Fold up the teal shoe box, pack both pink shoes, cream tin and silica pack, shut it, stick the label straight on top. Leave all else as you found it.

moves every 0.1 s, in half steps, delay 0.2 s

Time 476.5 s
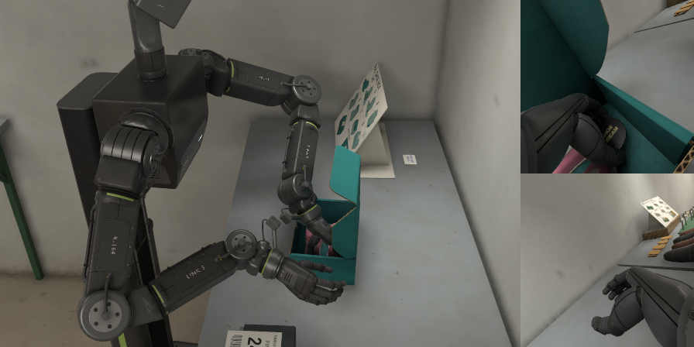C532 R531704471585540535538500408038t513514604i518565606m503565606r490565602l477567592e420694441 L531743526491597478408500538048t512495605i518435605m503434606r489440602l477425592e521666613

hold
hold
Lt500491500i500504500m500504499
L498500503t500499500i500501500m500501500r500501500
L498498503t500501500i500499500m500499500r500499500l500499500
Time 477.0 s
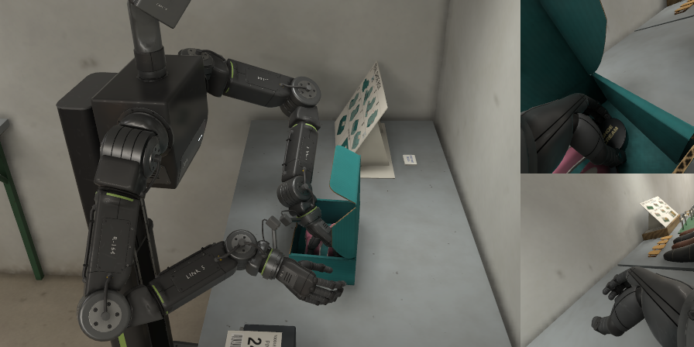C532 R531704471585540535538500408038t513514604i518565606m503565606r490565602l477567592e420694441 L531744526491597478408500538048t512495605i518435605m503434606r489440602l477424591e520667613

L499494502t500501500i500498500m500498500r500498500l500498499
L499482502t500501500i500497500m500497500r500497500l500498499
L496462502498500499500t500502500i500497500m500497500r500496500l500497499
L490430503499500489500t500507500i500489500m500489500r500488500l500494498e510466513
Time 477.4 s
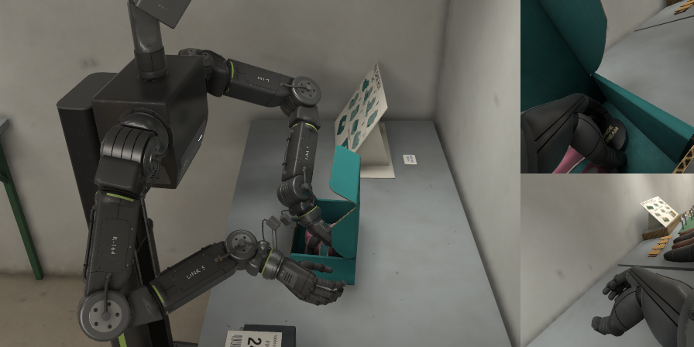C532 R531704471585540535538500408038t513514604i518565606m503565606r490565602l477567592e420694441 L531743526491597478408500538052t512497604i518433605m503433606r490438602l478424591e520667613

L482400504497500478500t500505500r500486500l499494498e511460516
L464386508494500468500t500502500i500492500r500487500e507466518
L451390511494500465500t500498500l499500500e503478515
L460424510494500475500e500490510
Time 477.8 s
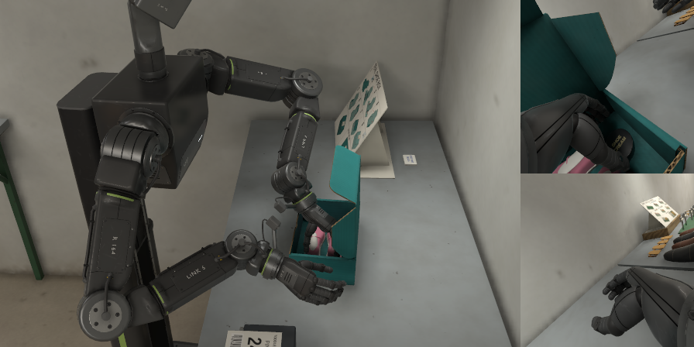C532 R531704471585540535538500408038t513514604i518565606m503565606r490565602l477567592e420694441 L530730527499597476408508538067t512503605i518423606m503423606r490426603l477419589e522662615

Le500496500
L493490502
hold
hold
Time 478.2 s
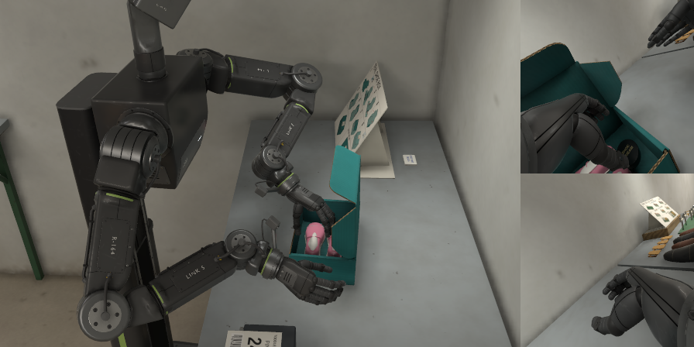C532 R531704471585540535538500408038t513514604i518565606m503564606r490565602l477567592e420694441 L524718528512596473410522538066t512500605i518422606m503422606r489421602l476420590e522659617

hold
hold
hold
L499500502
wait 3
R509476484485490513500t500495500i500505499m501505499r500505500l500505500 L487488540498512496500
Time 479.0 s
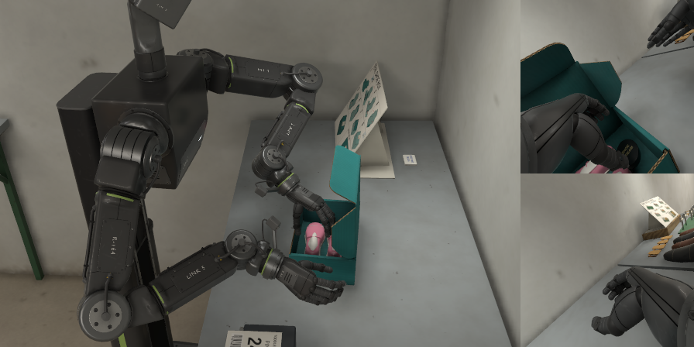C532 R531704471585540535538500408038t513514604i518565606m503565606r490565602l477567592e420694441 L524718528512596473410522538066t512500605i518422606m503422606r489421602l476420590e522659617

R521454466468480526500t500489500i500510499m501511499r500510500l501507500 L479476577495524494500
R528438453458470536500t500484501i500515500m500516500r500515500l500514497 L472468605493532492500e443452640
R529436449457466540500t500482500i500515501m500518500r500517500l500514495 L470468611493534492500e421448649
R525434444460464542500t500485499i500513500m500515500r500515500l500512495 L468472614492536491500e396448649
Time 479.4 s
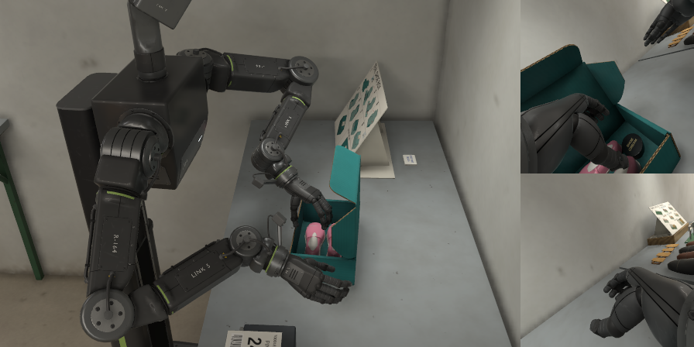C532 R534700467578552536545494411051t512508604i518571605m504571605r490572603l477573592e424689435 L522715536512595471414525545066t512500605i518422606m503422606r490421602l476420590e520657625

R521434436463462542500l500508496 L466478613492536491500e364464648
R518434431468460541500i500505499 L466486613492536491500e344468635
R513436427472456539500 L466492613493536492500e332472613
R509440426479454537500 L467500616493536492500
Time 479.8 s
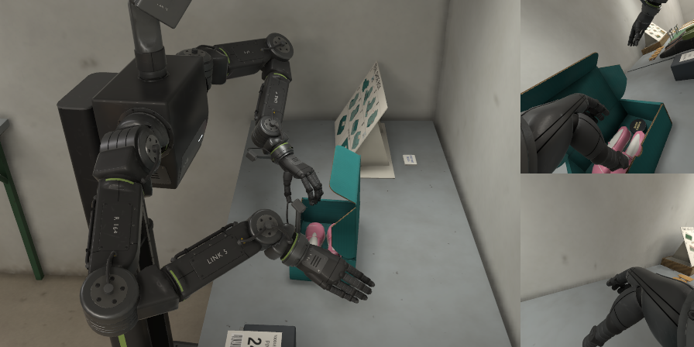C532 R538690457552578535566488426080t512491604i518586605m503589605r490589603l477587586e433668421 L517711556510593464427532561066t512500605i518422606m503422606r490421602l476420590e503649652

R505444428483454532500 L470506615492538494500
R502448426487454527500 L471512614490538493500
R496450424489452524500 L473514608490534493500
R488452417489448521500 L479512577495524496500
